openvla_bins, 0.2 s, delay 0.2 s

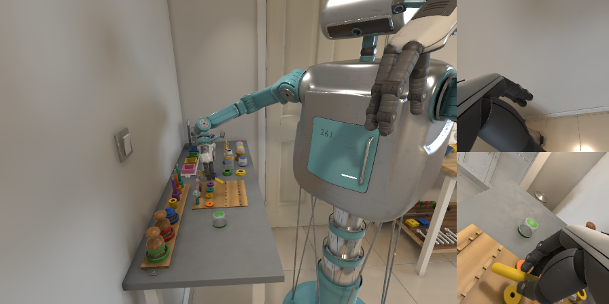R -73 104 1014, 15 91 38, -1 38 -92, 10, tips 15 34 124, 24 59 125, 6 58 126. L 224 -50 308, 5 93 37, 82 -25 52, 96, tips 15 12 123, 21 -106 124, 4 -106 125. Base. Camera 570, -5 -93 -37

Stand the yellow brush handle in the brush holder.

112 121 114 128 119 154 0 128 128 128 128 128 128 128 128 128 128 128 128 128 128 128 255 128 128 128 128 128 128 128 128 128 128 128 128
